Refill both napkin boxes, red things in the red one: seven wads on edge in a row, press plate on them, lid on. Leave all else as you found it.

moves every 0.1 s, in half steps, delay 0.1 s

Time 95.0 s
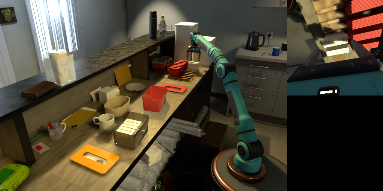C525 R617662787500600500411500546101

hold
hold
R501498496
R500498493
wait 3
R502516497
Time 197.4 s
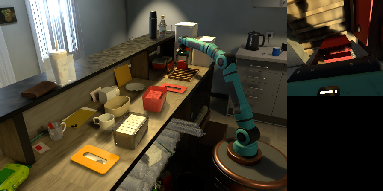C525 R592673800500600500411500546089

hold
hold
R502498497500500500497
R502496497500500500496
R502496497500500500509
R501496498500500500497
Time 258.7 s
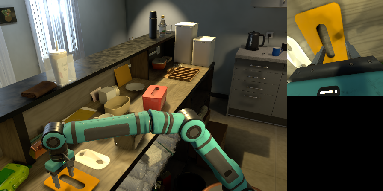C525 R415683429500600500451500413064

R556470609500498500540
R558472613500500500540
R560474614500500500521
R558474613
R558474610
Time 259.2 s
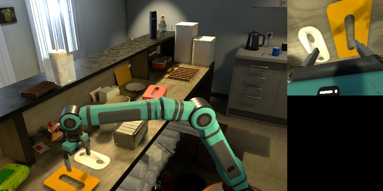C525 R426677452500600499451500413110

R554476605
R545480587
R533484561
R520490535
hold
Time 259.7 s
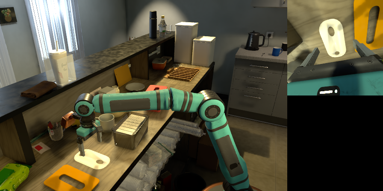C525 R435674470500600499451500413110

hold
hold
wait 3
R494524505
R488554511
R481580514
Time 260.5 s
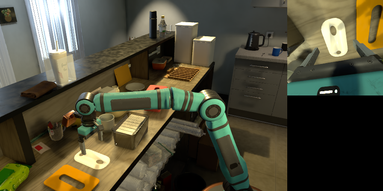C525 R435674471500600500451500413110

R482586512500498500500
R490574508
R497562505
R501542503
R502526501
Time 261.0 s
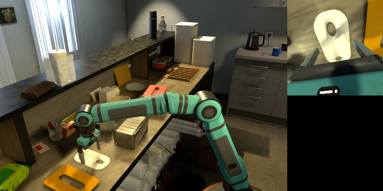C525 R432691473501600500452500412110

R502512501
hold
hold
R502500501500500500486
hold
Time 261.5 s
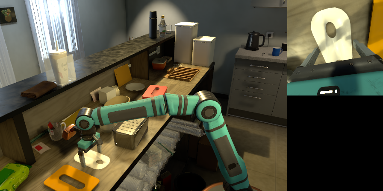C525 R432694473500600500452500412110

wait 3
R502500501500500500494
hold
hold
R503472499
R503442499
R504400501
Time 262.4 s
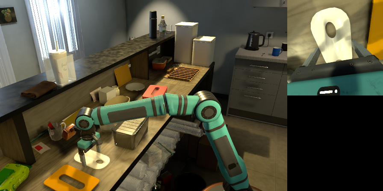C525 R432693473500600500452500412101

R505376503
R508366506
R512372511500502500500
R524398519500510500500
R531430526500520500500
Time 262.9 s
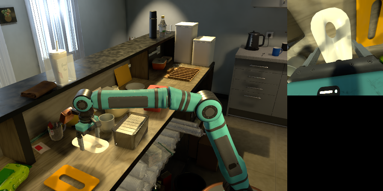C525 R433668474500600500452500412101

R539460532500532500500
R541476535500542500500
R548486540500546500500
R551492542500548500500
R556496546500546500500
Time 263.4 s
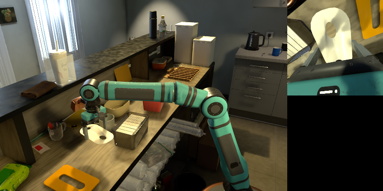C525 R441661481500600500430500428101

R557496548502546501500
R557498548502546501500
R558498547500548500500
R558498547500548500500
R557496548500548500500
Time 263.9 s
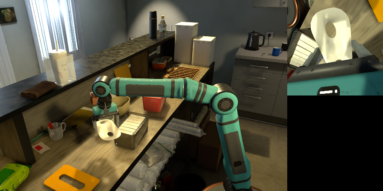C525 R452661491499600500410499457101

R557496548501546498500
R558496550501546498500
R559496548500546500500
R559498548500548500500
R558496547500548500500
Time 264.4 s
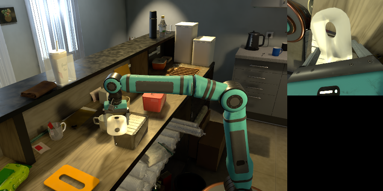C525 R464661501499600500400499490101

R557498548501548498500
R557498548501546498500
R556498546500546500500
R548498540500544500500
R539498532500542500500
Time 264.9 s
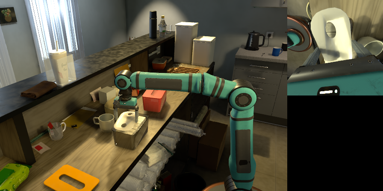C525 R476661511500600500403500525101

R529510525501528498500
R524522519
R516520511
hold
hold
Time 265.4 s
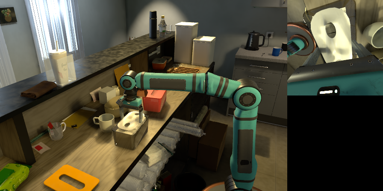C525 R481664516500600500408500540101

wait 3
R501498498
hold
hold
R500512500
R497524501
R497532501
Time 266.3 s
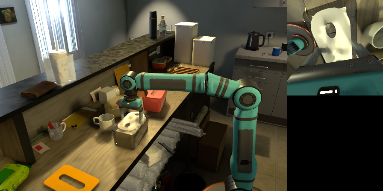C525 R481665516500600500408500540101

R499526502
R503516499
R503506499499500502510
R503500499500500500505
hold
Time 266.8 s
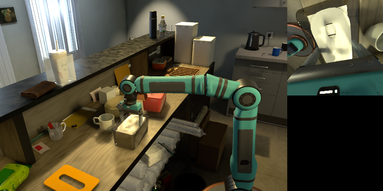C525 R480670516500600500408500540102

hold
hold
hold
R501472498
R501450496
R495442487500496500500
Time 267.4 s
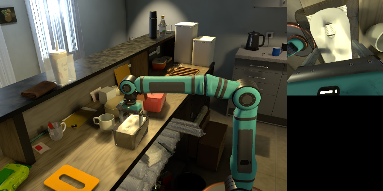C525 R480670516500600500408500540106

R489456473500490500500
R475476451500476500500
R465488430499466502500
R458494413499456502500
R454498405500454500463
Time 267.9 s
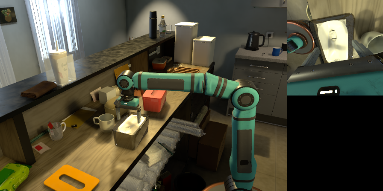C525 R476661509500600500405500530106

R453498402500452500500
R451498401500454500500
R453498402499454502500
R453498402499454502500
R453498402499452502500
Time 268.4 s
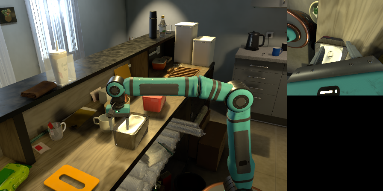C525 R466661488500600501400500496069

R453496402499452502500
R451496401498454499500
R453496402498454499500
R452498404498454499500
R452498404499454502500
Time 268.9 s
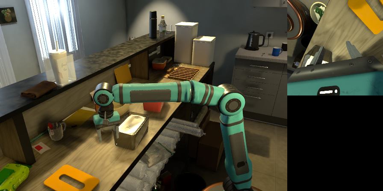C525 R455661467500600501408501462069

R452496404499454502500
R453498402499454502500
R453498402499452502500
R452498404499454502500
R452496407497454501500
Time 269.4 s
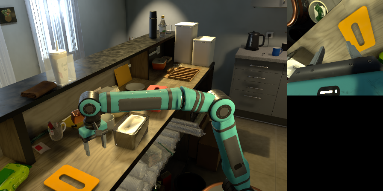C525 R445661446500600501426501432069

R456496412498458499500
R467498429498466499500
R477498448500476500500
R489496473499486502500
R496496488
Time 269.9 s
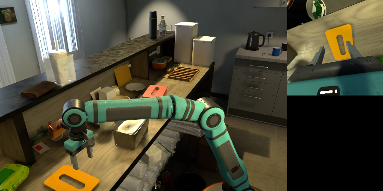C525 R436661429500600501449501414069

hold
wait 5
R503496502
hold
hold
R484514501
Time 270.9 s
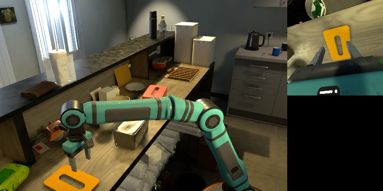C525 R435661428500600500451500413069

R465534498
R436562495
R421578492
R414584492
R418584492
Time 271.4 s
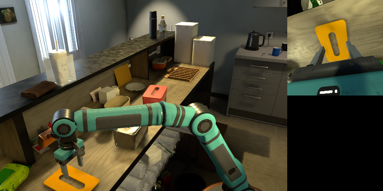C525 R424672427500600500451500413069

R437580493
R460574494
R484562499
R496550499
R502536501
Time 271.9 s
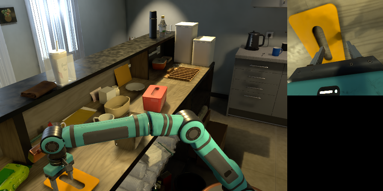C525 R413688425500600500451500413069

R502524501
hold
R502502501
hold
R503496502500500500478
